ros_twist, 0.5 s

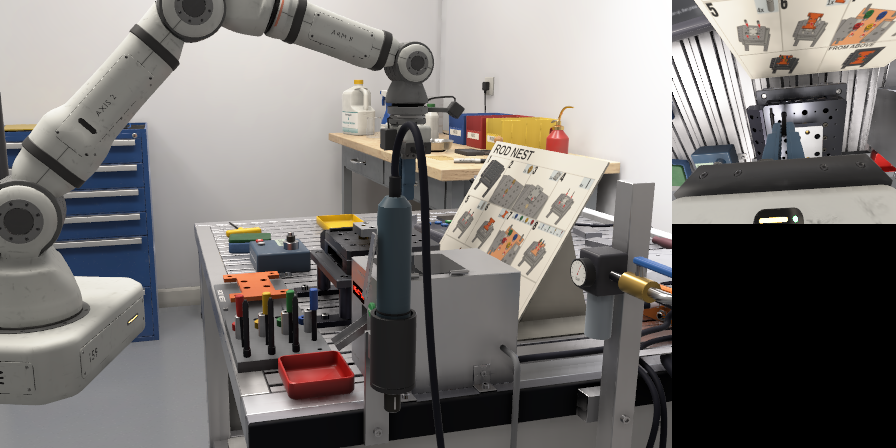R 636 243 987, 0 0 -100, 34 -94 0, 7. Camera 627 -976 1190, -9 97 -21, 100 9 -1

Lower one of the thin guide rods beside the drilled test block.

twist: {linear: {x: 0.000, y: 0.000, z: -0.018}, angular: {x: 0.00, y: 0.00, z: 0.00}}
gripper: {position: 0.022}
